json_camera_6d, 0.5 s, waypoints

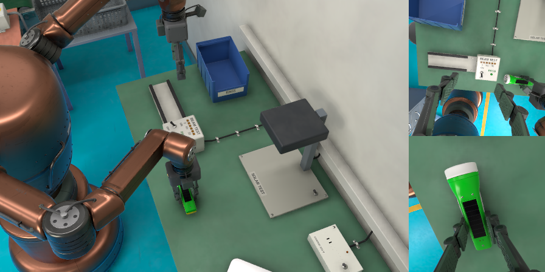R -58 196 1336, 3 61 79, 95 -25 16, 35. L -79 -222 1260, 2 61 80, 20 78 -60, 80. Camera 1950, -3 -61 -79
{"right": {"position": [-0.058, 0.196, 1.336], "rotation": [-0.298, -0.752, 0.588, 0.954, -0.254, 0.158], "gripper": 0.035}, "left": {"position": [-0.079, -0.222, 1.260], "rotation": [0.980, -0.169, 0.101, 0.196, 0.777, -0.598], "gripper": 0.080}}

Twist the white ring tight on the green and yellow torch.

{"right": {"position": [-0.058, 0.196, 1.336], "rotation": [-0.299, -0.751, 0.589, 0.954, -0.255, 0.159], "gripper": 0.066}, "left": {"position": [-0.079, -0.222, 1.260], "rotation": [0.980, -0.169, 0.101, 0.195, 0.777, -0.598], "gripper": 0.080}}
